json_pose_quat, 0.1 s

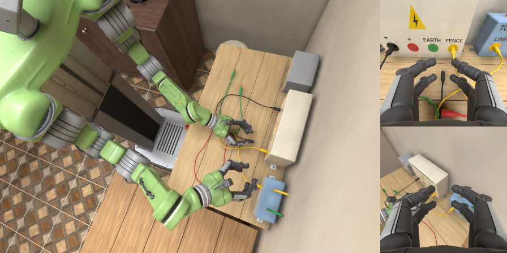R 641 -147 1152, 58 58 -58, 71 -71 0, 31, tips 18 -24 147, 18 24 146, -18 24 146, -18 -24 146. L 602 25 920, 88 -1 -47, -1 -100 0, 29, tips 18 22 146, 18 -22 146, -18 -22 147, -18 22 147. Base. Camera 629 -198 1847, -28 20 -94, 92 34 -20
{"right": {"position": [0.641, -0.147, 1.152], "rotation": [0.177, -0.820, -0.340, -0.426], "gripper": 0.031, "thumb": [0.018, -0.024, 0.147], "index": [0.018, 0.024, 0.146], "middle": [-0.018, 0.024, 0.146], "ring": [-0.018, -0.024, 0.146]}, "left": {"position": [0.602, 0.025, 0.920], "rotation": [0.004, 0.857, -0.005, 0.515], "gripper": 0.029, "thumb": [0.018, 0.022, 0.146], "index": [0.018, -0.022, 0.146], "middle": [-0.018, -0.022, 0.147], "ring": [-0.018, 0.022, 0.147]}, "base": [0.000, 0.000, 0.000]}

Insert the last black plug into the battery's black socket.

{"right": {"position": [0.641, -0.146, 1.152], "gripper": 0.032}, "left": {"position": [0.610, 0.025, 0.903], "rotation": [0.005, 0.857, -0.002, 0.515], "gripper": 0.022, "thumb": [0.018, 0.018, 0.146], "index": [0.018, -0.018, 0.146], "middle": [-0.018, -0.017, 0.147], "ring": [-0.018, 0.017, 0.147]}}
